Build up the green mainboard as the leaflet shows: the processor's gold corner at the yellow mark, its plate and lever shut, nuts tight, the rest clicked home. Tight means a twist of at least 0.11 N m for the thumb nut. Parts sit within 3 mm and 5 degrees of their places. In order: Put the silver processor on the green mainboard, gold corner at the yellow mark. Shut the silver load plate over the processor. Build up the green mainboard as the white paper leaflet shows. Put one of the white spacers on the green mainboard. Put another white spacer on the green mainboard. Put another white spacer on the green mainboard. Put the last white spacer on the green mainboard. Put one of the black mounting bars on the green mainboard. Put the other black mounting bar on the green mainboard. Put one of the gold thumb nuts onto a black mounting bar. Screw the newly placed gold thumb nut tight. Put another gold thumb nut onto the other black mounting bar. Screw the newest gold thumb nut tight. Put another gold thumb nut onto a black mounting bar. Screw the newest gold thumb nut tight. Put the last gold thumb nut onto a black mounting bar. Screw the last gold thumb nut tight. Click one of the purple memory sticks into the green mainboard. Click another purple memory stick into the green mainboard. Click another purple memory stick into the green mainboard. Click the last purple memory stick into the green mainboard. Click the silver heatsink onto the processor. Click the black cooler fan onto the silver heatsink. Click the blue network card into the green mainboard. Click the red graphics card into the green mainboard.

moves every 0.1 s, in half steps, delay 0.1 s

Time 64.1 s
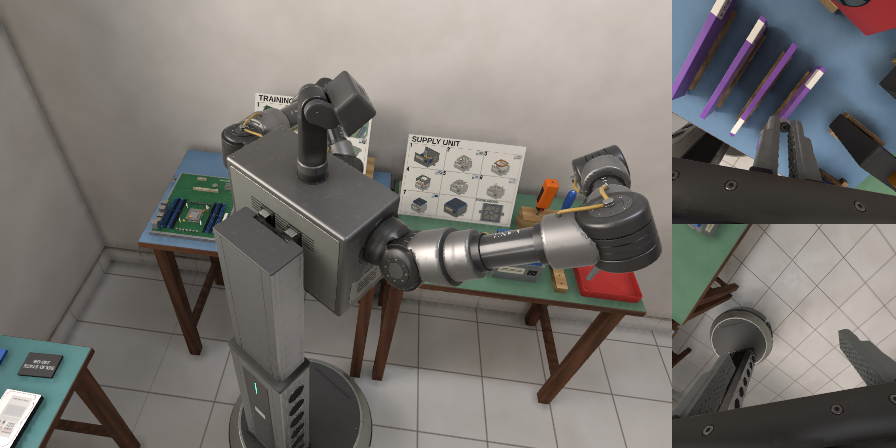C547 R647723427499600500574501433110e617638374 L508809528499600508595498532011e497710574

L386506568498462504500e323512551
L383508562498462504500
L378512546499462502500e306512512
L377516531499464502500e308514490
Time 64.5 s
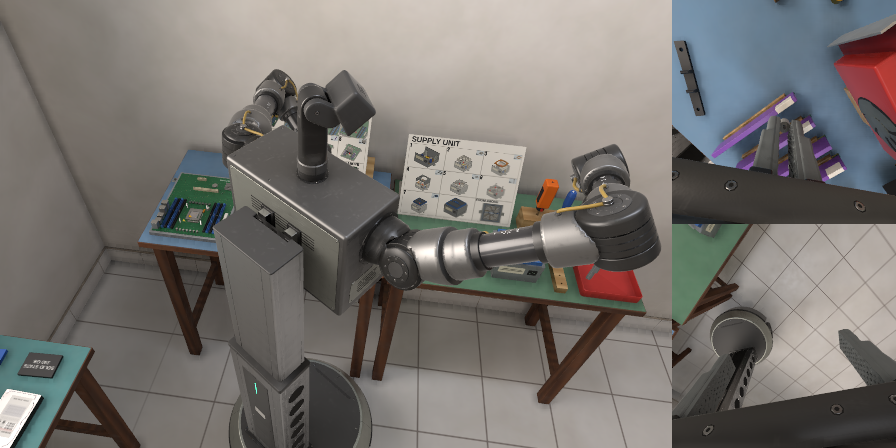C547 R647723428500600500574501433110e617638374 L483810542495600506581500559011e460711585

L372514522501464503500e309508471
L367510515501464503500e312496449
L368502504501464503500
L368494497501464503500
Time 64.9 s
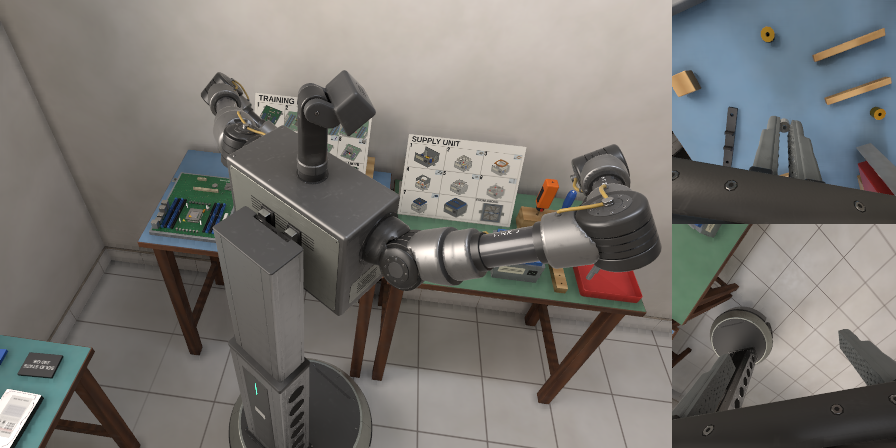C547 R647723428500600500574501433110e617638374 L455813548493600504562502578011e418713579

L372486488502466501500
L371480483502466501500
L374476478502464501500
L376476477502464501500e394438368
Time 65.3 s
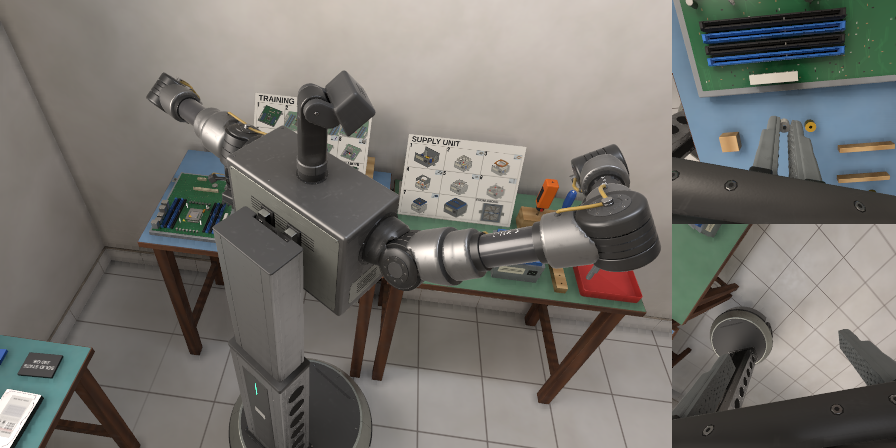C547 R647723428500600500574501433110e617638374 L426810546491600502539502592011e385703559

L393482479502470501500e421450381
L412490482502476501500e445464403
L441502487502484501500e473480445
L467514494502490501500e491494479
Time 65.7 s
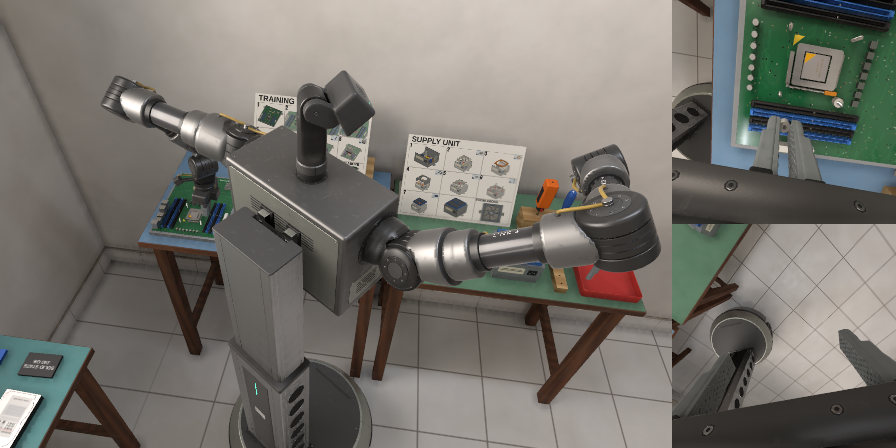C547 R647723427500600500574500433110e618638374 L402806541490599501517501599011e367691533

L487518500e497506494
L497516501e502510505
L500512500
L500506500
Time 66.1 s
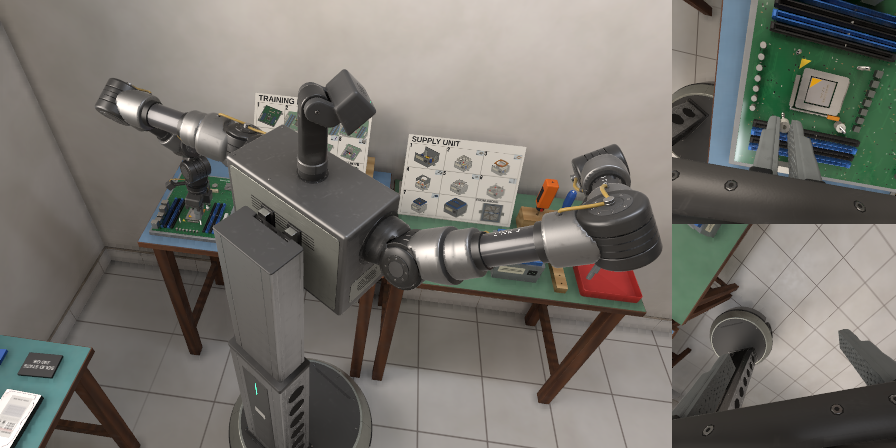C547 R647723428500600500574500433110e618638374 L398810540489599502513500599011e366692531

hold
L501500498
hold
hold
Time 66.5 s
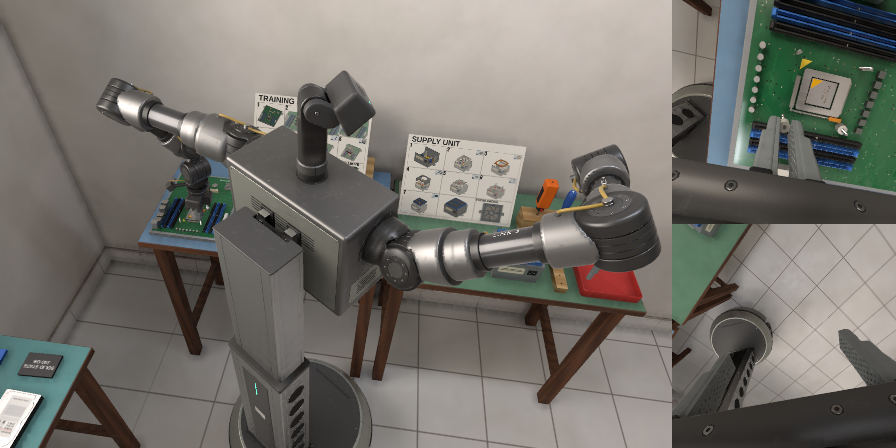C547 R647723428500600500574500433110e617638374 L398811540489599502513500599011e366692531

hold
L500502500
L500504500
L500506500
L502508501
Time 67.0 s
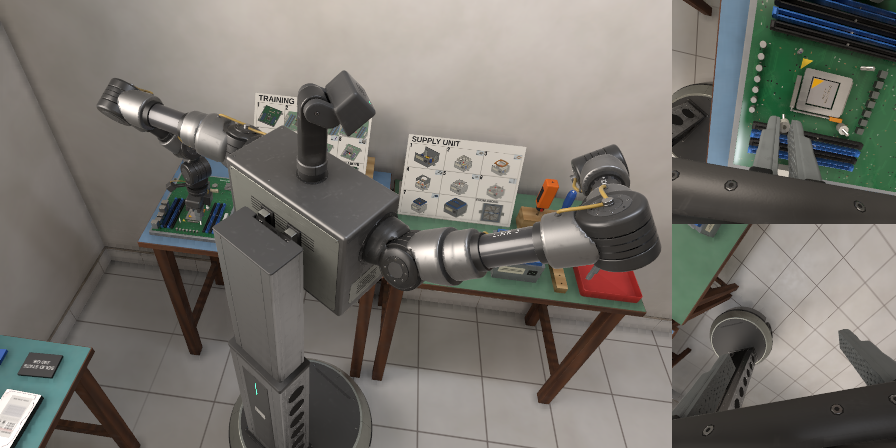C547 R647723428500600500574500433110e617638374 L398811540489599501513500599011e366692532

L502510501
L500510500e508502515
L498510499e510496519
L500508500e510498519
